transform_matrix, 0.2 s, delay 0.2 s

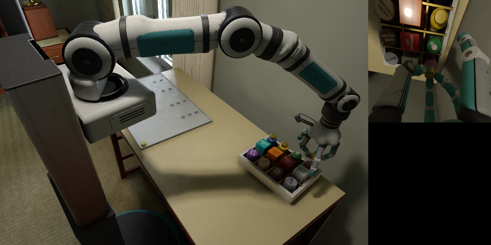R 635 -406 127, -1 1 -100, 69 -72 -1, 18, tips 0 -17 145, 89 -29 145, 10 14 146, -10 14 145, -89 -29 145. Base. Camera -123 -594 799, 48 60 -64, 78 -62 0
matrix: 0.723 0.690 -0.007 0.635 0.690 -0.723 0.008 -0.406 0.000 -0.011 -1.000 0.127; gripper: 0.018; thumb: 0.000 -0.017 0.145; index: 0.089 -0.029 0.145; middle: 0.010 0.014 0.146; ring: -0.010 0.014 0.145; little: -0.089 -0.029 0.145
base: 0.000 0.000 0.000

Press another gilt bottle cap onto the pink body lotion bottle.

matrix: 0.722 0.692 -0.002 0.638 0.692 -0.722 0.001 -0.414 -0.001 -0.002 -1.000 0.114; gripper: 0.003; thumb: 0.000 -0.004 0.137; middle: 0.003 0.002 0.138; ring: -0.004 0.005 0.139
